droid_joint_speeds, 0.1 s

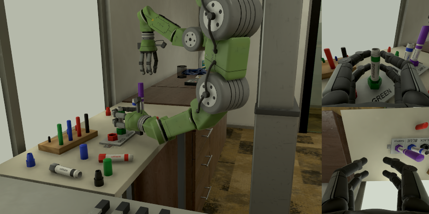R joints 26 -20 86 50 114 155 -2, 442 -371 206, 0 0 -100, 0 100 0, 35, tips 18 -26 147, 18 26 146, -18 26 146, -18 -26 146. L joints -37 -39 33 70 7 32 68, 432 -31 84, 86 -50 0, -50 -86 0, 16, tips 18 16 146, 18 -16 145, -18 -16 145, -18 16 145. Torso joints 787. Base. Camera -81 947 398, 32 -91 -25, -94 -33 -2

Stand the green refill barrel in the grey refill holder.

[0.00, 0.00, 0.00, 0.00, 0.00, 0.00, 0.00, 0.72, 0.000, 0.000, 0.000, 0.000, 0.000, 0.000, 0.000, 0.000, 0.000, 0.000, 0.000, 0.000, 0.00, 0.00, 0.00, 0.00, 0.00, 0.00, 0.00, 0.98, 0.000, 0.092, 0.030, 0.000, -0.100, 0.045, 0.000, -0.101, 0.046, 0.000, 0.108, 0.047, 0.000, 0.000, 0.000, 0.00]
